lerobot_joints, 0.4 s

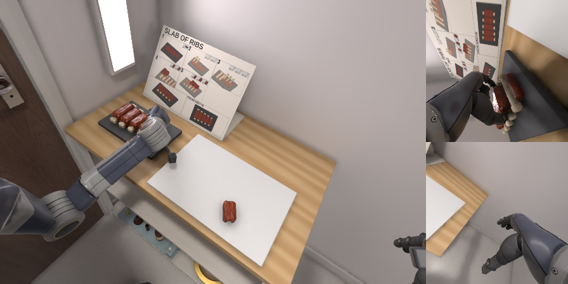R joints 76 71 -48 105 68 -99 12, 445 -390 261, 0 0 -100, 100 0 0, 96, tips 15 -12 123, 21 106 124, 4 106 125, -13 107 122, -28 104 102. L joints 23 24 -34 89 -36 -75 -5, 559 340 55, 0 76 -65, -100 -1 -1, 44, tips 14 -7 124, 15 -86 125, 6 -45 63, -10 -43 56, -22 -42 51. Torso joints 528. Base. Camera 155 -128 669, 59 29 -75, 56 -82 12
{"right_j1.pos": 76.0, "right_j2.pos": 70.6, "right_j3.pos": -47.6, "right_j4.pos": 105.2, "right_j5.pos": 67.7, "right_j6.pos": -98.5, "right_j7.pos": 12.0, "right_grip.pos": 100, "right_thumb_x.pos": 14.9, "right_thumb_y.pos": -12.0, "right_thumb_z.pos": 123.1, "right_index_x.pos": 21.1, "right_index_y.pos": 105.6, "right_index_z.pos": 124.2, "right_middle_x.pos": 4.0, "right_middle_y.pos": 106.3, "right_middle_z.pos": 125.3, "right_ring_x.pos": -12.5, "right_ring_y.pos": 106.7, "right_ring_z.pos": 121.6, "right_little_x.pos": -28.1, "right_little_y.pos": 104.4, "right_little_z.pos": 102.2, "left_j1.pos": 22.8, "left_j2.pos": 23.6, "left_j3.pos": -33.9, "left_j4.pos": 88.9, "left_j5.pos": -36.2, "left_j6.pos": -74.5, "left_j7.pos": -5.0, "left_grip.pos": 46, "left_thumb_x.pos": 13.5, "left_thumb_y.pos": -6.6, "left_thumb_z.pos": 124.2, "left_index_x.pos": 15.0, "left_index_y.pos": -85.5, "left_index_z.pos": 125.3, "left_middle_x.pos": 6.5, "left_middle_y.pos": -45.3, "left_middle_z.pos": 62.9, "left_ring_x.pos": -10.0, "left_ring_y.pos": -43.4, "left_ring_z.pos": 55.6, "left_little_x.pos": -21.8, "left_little_y.pos": -41.7, "left_little_z.pos": 51.0, "t1.pos": 528.1, "forward.pos": 0.0, "left.pos": 0.0, "turn_left.pos": 0.0}

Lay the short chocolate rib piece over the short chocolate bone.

{"right_j1.pos": 76.0, "right_j2.pos": 70.7, "right_j3.pos": -47.6, "right_j4.pos": 105.2, "right_j5.pos": 67.7, "right_j6.pos": -98.5, "right_j7.pos": 12.0, "right_grip.pos": 100, "right_thumb_x.pos": 14.9, "right_thumb_y.pos": -12.0, "right_thumb_z.pos": 123.1, "right_index_x.pos": 21.1, "right_index_y.pos": 105.6, "right_index_z.pos": 124.3, "right_middle_x.pos": 3.9, "right_middle_y.pos": 106.3, "right_middle_z.pos": 125.3, "right_ring_x.pos": -12.6, "right_ring_y.pos": 106.7, "right_ring_z.pos": 121.6, "right_little_x.pos": -28.1, "right_little_y.pos": 104.3, "right_little_z.pos": 102.2, "left_j1.pos": 22.8, "left_j2.pos": 23.5, "left_j3.pos": -34.0, "left_j4.pos": 89.0, "left_j5.pos": -36.3, "left_j6.pos": -74.3, "left_j7.pos": -4.9, "left_grip.pos": 56, "left_thumb_x.pos": 15.1, "left_thumb_y.pos": 1.0, "left_thumb_z.pos": 124.2, "left_index_x.pos": 15.0, "left_index_y.pos": -93.9, "left_index_z.pos": 125.3, "left_middle_x.pos": 6.5, "left_middle_y.pos": -44.3, "left_middle_z.pos": 67.9, "left_ring_x.pos": -10.0, "left_ring_y.pos": -41.4, "left_ring_z.pos": 59.6, "left_little_x.pos": -21.8, "left_little_y.pos": -39.7, "left_little_z.pos": 55.0, "t1.pos": 528.1, "forward.pos": 0.0, "left.pos": 0.2, "turn_left.pos": 0.0}
